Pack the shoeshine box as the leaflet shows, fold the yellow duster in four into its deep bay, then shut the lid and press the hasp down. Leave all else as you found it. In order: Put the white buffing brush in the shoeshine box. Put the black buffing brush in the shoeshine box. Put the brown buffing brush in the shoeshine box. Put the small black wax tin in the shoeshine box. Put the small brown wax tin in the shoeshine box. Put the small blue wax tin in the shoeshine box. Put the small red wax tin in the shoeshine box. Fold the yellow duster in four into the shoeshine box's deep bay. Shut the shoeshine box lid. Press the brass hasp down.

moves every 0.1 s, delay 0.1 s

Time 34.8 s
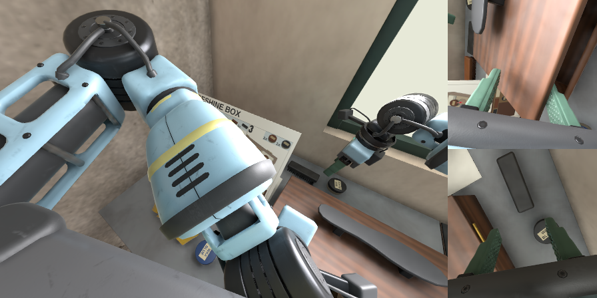C546 R581599330485598514574502567061e623545252 L531591279535582546450558435058e467520311 E517546

R482523518502491501500
R492520508502495500500
R499512502
hold
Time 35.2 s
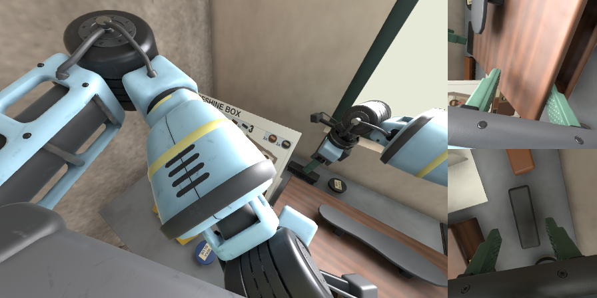C546 R572607338481597515564501577061e615551260 L531591279535582546450558435059e467520311 E517546

R501500500
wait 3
R501500500
hold
R501500500
hold
hold
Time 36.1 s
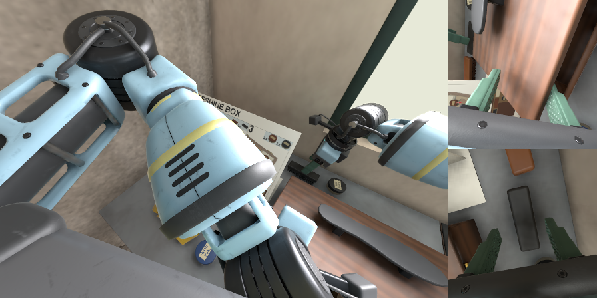C546 R572609338482597516564500577061e615551260 L531591279535582546450558435058e467520311 E517546

R501507501
R500515501
R499520502500501501500
R499521503
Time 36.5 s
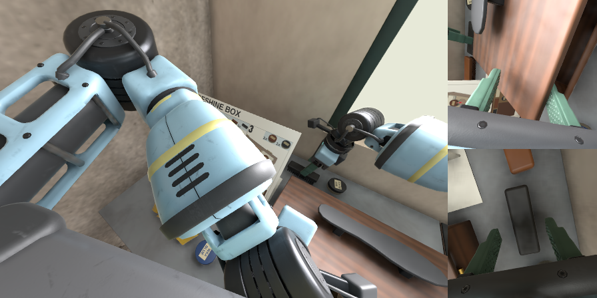C546 R572613339482597516564500577061e614553260 L531591279535582546450558435058e467520311 E517546

R499519502
R498514501
R499508501
hold
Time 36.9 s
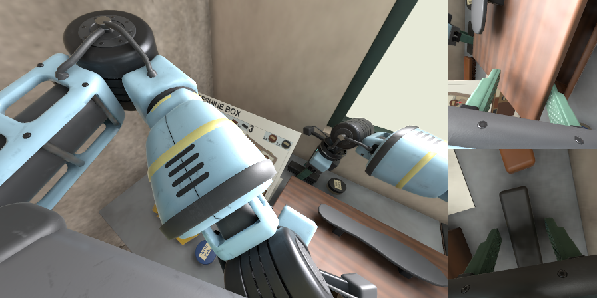C546 R572620340481597516564500577061e613557261 L531591279535582546450558435058e467520311 E517546

R500500500
R500500500500500500460
R501500500500500500460
R500500500500500500460
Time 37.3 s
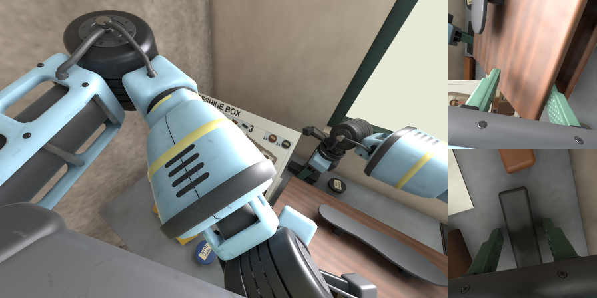C546 R572621340481597516564500577048e613557261 L531591279535582546450558435058e467520311 E517546

R500500500500500500460
hold
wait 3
R501491499
R503482498
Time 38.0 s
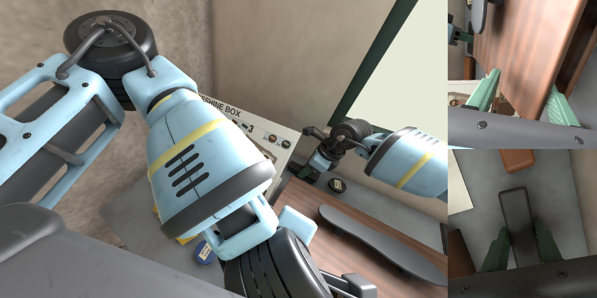C546 R572621340481597516564500577034e613557261 L531591279535582546450558435058e467520311 E517546

R508474493
R514471485
R523473476
R530478468500499500500e529485469
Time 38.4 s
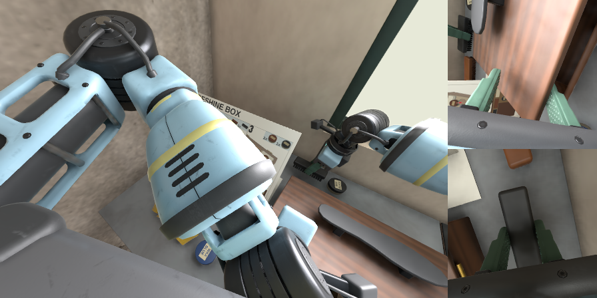C546 R575611336481597516564500577034e617552257 L531591279535582546450558435059e467520311 E517546

R534482464500499499500
R534486463
R534488462500499500500
R535488462
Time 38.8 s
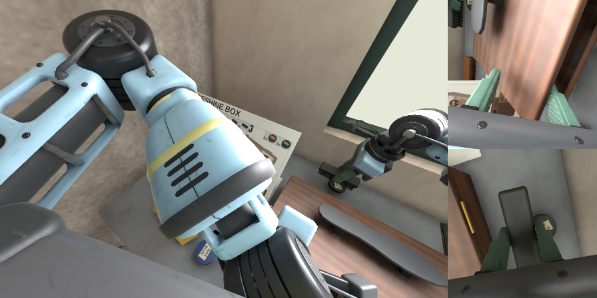C546 R589602321482597517564499577034e630547242 L531590279535582546450558435058e467520311 E517546

R535488463500499500500
R535489463500499499500
R535489462
R535488463501500500500 L503497501
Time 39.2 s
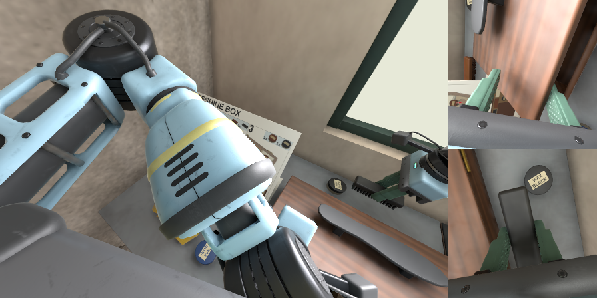C546 R604597305483597517562498578034e638545222 L531590279535582546450558435059e467520311 E517546

R535488463 L505490503
R535487462500499499500 L506481506
R534487462 L509471510
R534486463 L511464513499500500500
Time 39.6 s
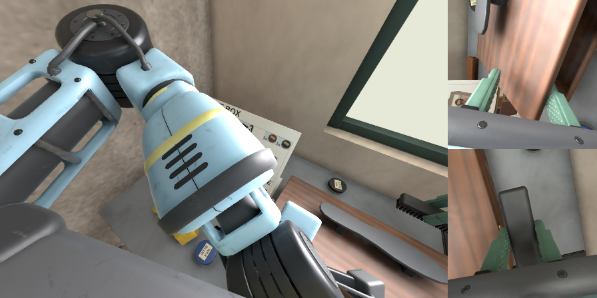C546 R620592288483597518562496578034e641543202 L532587280535582546450558435058e465518311 E517546

R534486464500499500500 L513461516
R534486463 L515460519499500501500
R534485463501500499500 L516461522
R534484463501500499500 L517463524499500500500e493487496
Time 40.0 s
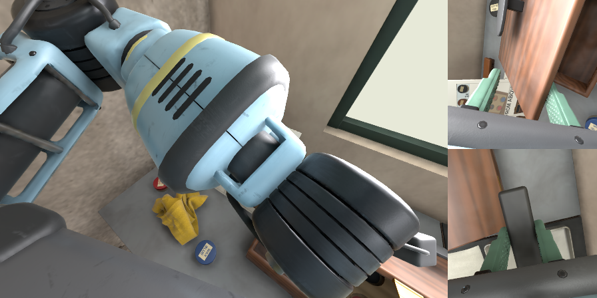C546 R635585272483597518561496579034e640541185 L537571287534583545450556434058e460511310 E517546

R533485465 L518467525499500500500e497490496
R530486468 L520470527499500501500e501492496
R523489475 L522475530499500501500
R515493483e498502491 L523480532499500501500
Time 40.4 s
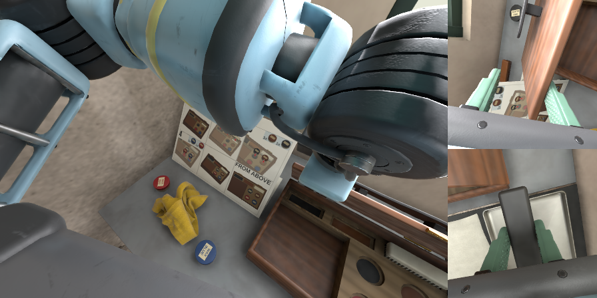C546 R649579256484597519561494579034e637540173 L545557298533584543449554433058e458507309 E517546

R508497492e499504497 L524486534
L524491536499500500500
L523497534499500501500
R499500501500499500500 L522501531
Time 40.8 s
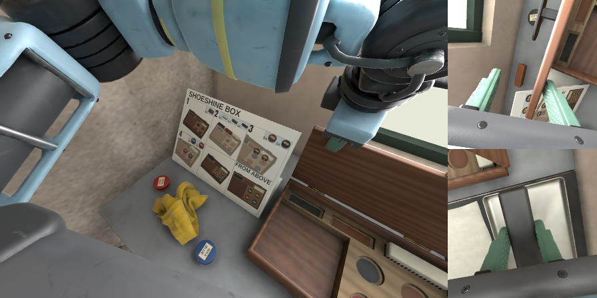C546 R653577252484597519561494579034e636541170 L556550312532585541448552432058e464508308 E517546

L519504526
R500500500 L516505522500500500500
L514506518
L511506515500499500500
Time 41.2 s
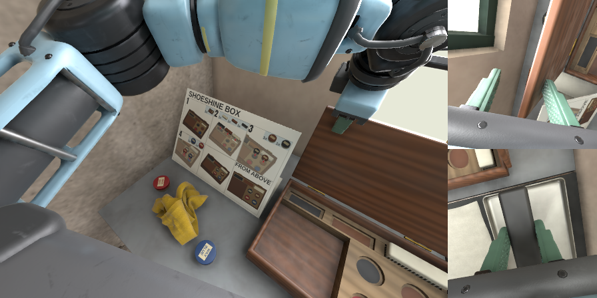C546 R653577252484597519560494580034e636541170 L564551322531586541448551432058e471512306 E517546

L509505511
L506504508500500500500
L503503505
hold
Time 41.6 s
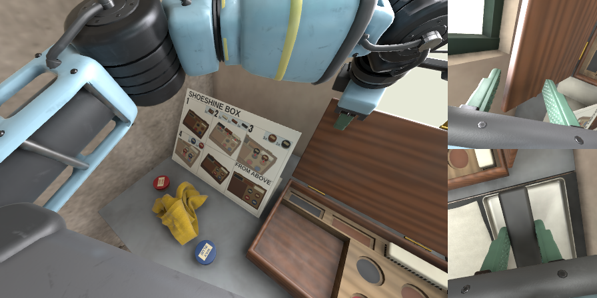C546 R653577252484597519560494580034e636541170 L569553329530586540448550431058e475514305 E517546

hold
hold
hold
R492500502 L500492499
R481500505 L500484499
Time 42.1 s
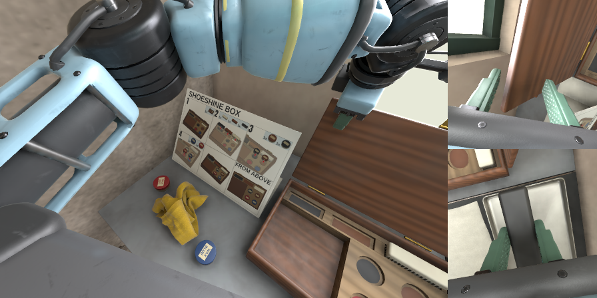C546 R653577252484597519560494580034e636541170 L569553329530586540448551431058e476515305 E517546

R469501509 L499478499
R459501512499500500500 L498475500500500500530
R453502515 L491471502
R451504516499500500500 L481470505
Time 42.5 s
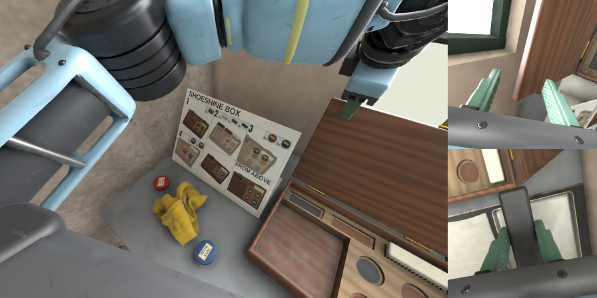C546 R643577255484597519560494580034e636540171 L569546329530586540448551431058e476511303 E517546

R450505518498501500500 L468475510
R451505519 L460482513
R451506520499500500500 L458483514
R453507521 L462484512
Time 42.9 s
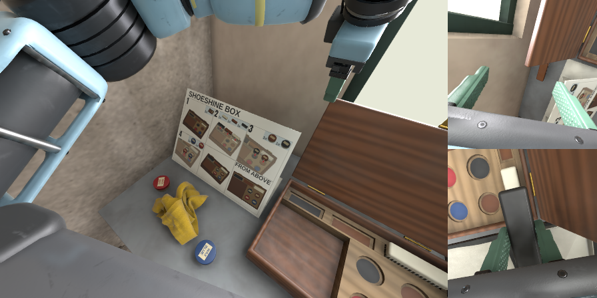C546 R621579262485598516561496579034e639540179 L558535332530586541448551431088e464506306 E517546

R454508521499500500500e507500540 L471486509
R454508521e504498543 L482490506
R453508523 L491495503
R453509523
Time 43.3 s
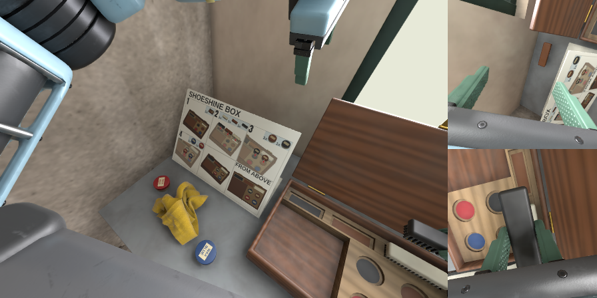C546 R598583272486598515561497579034e641540196 L543528337530586540448551431088e453504309 E517546

R454508523501500500500
R454508524
R454509524501500501500e487501552
R454510524502500501500
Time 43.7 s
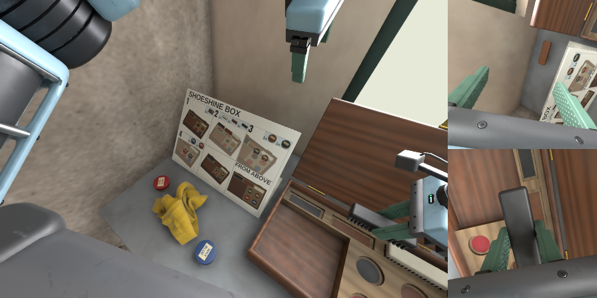C546 R577587282486598515561496579034e639542219 L542528337530586540448550431088e452504309 E517546

R455510525
R456511526502499501500
R461515527502499501500
R470518526502500501500e477508533
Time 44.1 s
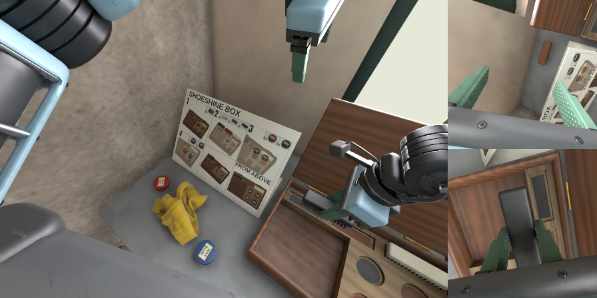C546 R558591293485597517560495580034e630544241 L542527337530586540448550431088e453504309 E517546

R488517519
R504514511
R508508504501500500500
R503502501
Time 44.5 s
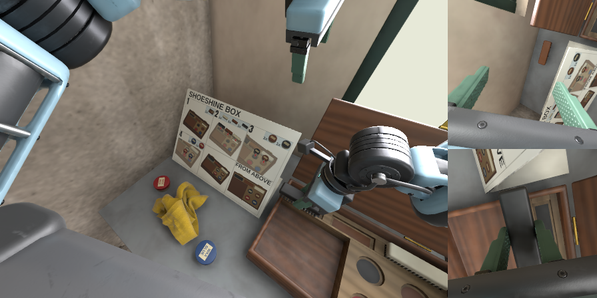C546 R550598301484597519561495579034e625547250 L542528337530586540448550431088e453504309 E517546

R500500500
hold
R502500501
R508502504
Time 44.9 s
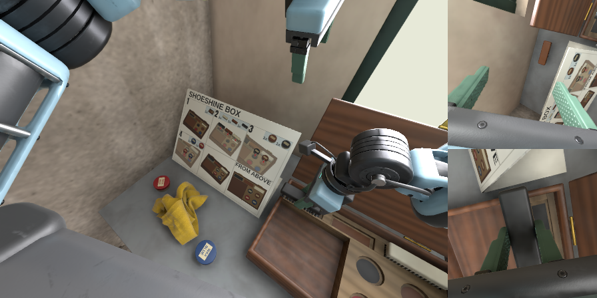C546 R551600302484597519561494579034e625548249 L542528337530586540448550431088e453504309 E517546

R515504507
R519509508
R518514508500499500500
R513517505
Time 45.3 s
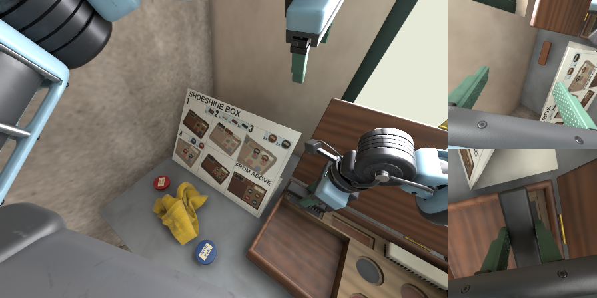C546 R557602305484597519560494579034e626549247 L542528337530586540448550431088e452504309 E517546

R507517502
R502514501
R500512500
R499509500
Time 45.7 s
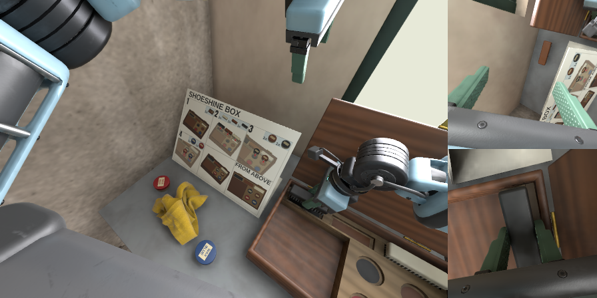C546 R561609307484597519560494580034e627552245 L542528337530586540448550431088e452504309 E517546

R500507500
R500506500
hold
R500505499
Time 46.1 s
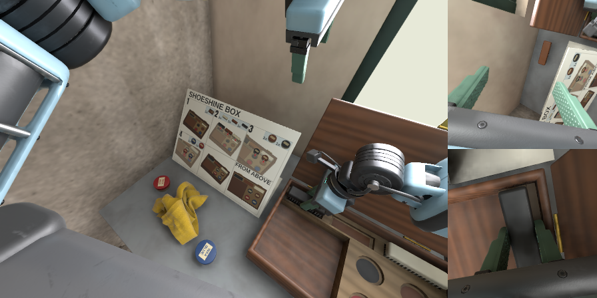C546 R560611307483596520560494580034e627554244 L542528337530586540448550431088e453504309 E517546

R500505499499500498510
R500505499499500498504
hold
hold
